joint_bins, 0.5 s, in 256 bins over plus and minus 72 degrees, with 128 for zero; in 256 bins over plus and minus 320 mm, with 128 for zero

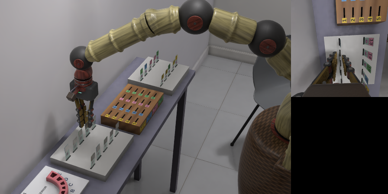R joints -32 49 17 57 -1 57 105, 681 408 96, 0 -1 -100, -95 -30 0, 16. Torso joints 282. Base. Camera -284 1226 1083, 52 -63 -57, -76 -65 3

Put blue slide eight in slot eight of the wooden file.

128 127 128 129 129 128 127 1 128 128 128 128
